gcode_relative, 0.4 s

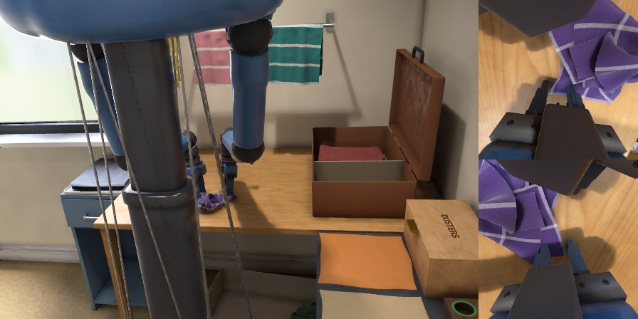R 456 -30 774, -6 11 -99, 93 37 -2, 37. L 438 85 774, -3 -12 -99, -99 13 1, 39. Base. Camera -981 -388 1516, 90 19 -38, 17 -98 -8

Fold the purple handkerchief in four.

T1 G91 G1 X0.0 Y0.0 Z0.0 A-0.1 B0.1 C0.0 S31.6
T2 G91 G1 X-0.3 Y-0.1 Z-0.1 A0.3 B0.2 C0.0 S30.1
